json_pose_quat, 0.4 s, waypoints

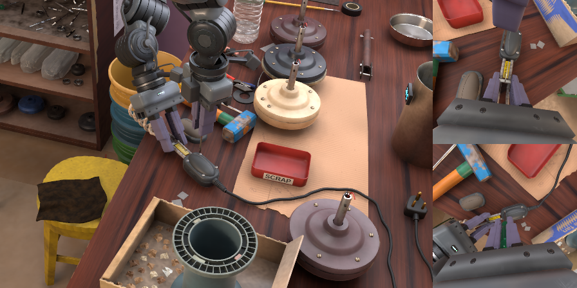R 492 77 108, 0 0 -100, 74 -67 0, 13. L 431 103 21, 52 -37 -77, -58 -81 0, 25. Camera 642 -720 782, -11 74 -66, 97 23 9
{"right": {"position": [0.492, 0.077, 0.108], "rotation": [0.001, -0.915, -0.404, 0.000], "gripper": 0.013}, "left": {"position": [0.431, 0.103, 0.021], "rotation": [0.105, 0.895, -0.286, 0.325], "gripper": 0.025}}

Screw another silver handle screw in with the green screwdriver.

{"right": {"position": [0.493, 0.077, 0.102], "rotation": [0.000, -0.980, -0.198, 0.001], "gripper": 0.000}, "left": {"rotation": [0.105, 0.895, -0.287, 0.325], "gripper": 0.000}}
